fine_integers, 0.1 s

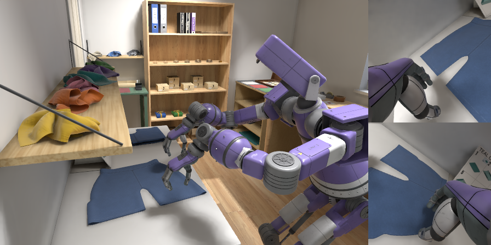R 588 -208 912, 0 0 -100, 100 6 0, 48, tips 15 15 125, 21 78 125, 4 79 125, -12 79 122. L 617 53 913, 1 0 -100, -100 -7 -1, 48, tips 15 -16 124, 21 -78 125, 4 -78 125, -12 -79 122. Base. Camera 745 898 1460, -16 -93 -33, -99 17 2
58751,-20845,91219,-21479,-22917,-32,4815,1509,1533,12451,2097,7841,12550,405,7854,12537,-1240,7908,12170,61707,5307,91291,-22895,21447,-51,4753,1480,-1591,12400,2098,-7839,12529,411,-7849,12516,-1243,-7925,12162,0,0,0

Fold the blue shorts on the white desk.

58765,-20856,91217,-21479,-22914,-34,4852,1546,1522,12417,2094,7862,12551,408,7874,12541,-1244,7888,12167,61730,5313,91310,-22923,21470,-37,4763,1470,-1563,12402,2096,-7845,12455,408,-7871,12538,-1246,-7907,12159,1636,-855,106
